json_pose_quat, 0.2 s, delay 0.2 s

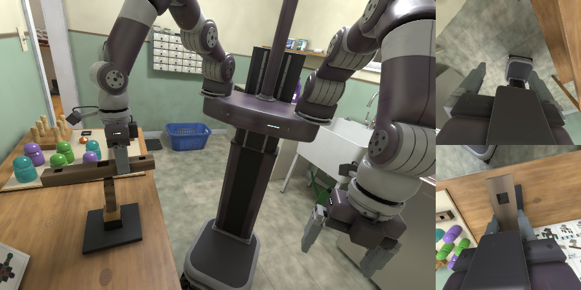R 479 -270 1023, 1 11 -99, 71 70 8, 39. L 515 251 1039, 0 0 -100, 0 -100 0, 94. Base. Camera 831 86 1351, -86 -25 -45, -35 92 15
{"right": {"position": [0.479, -0.270, 1.023], "rotation": [0.016, -0.383, -0.922, -0.051], "gripper": 0.039}, "left": {"position": [0.515, 0.251, 1.039], "rotation": [0.000, -1.000, 0.000, 0.001], "gripper": 0.094}, "base": [0.000, 0.000, 0.000]}

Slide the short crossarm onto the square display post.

{"right": {"position": [0.477, -0.265, 1.006], "rotation": [0.015, -0.383, -0.922, -0.047], "gripper": 0.000}}
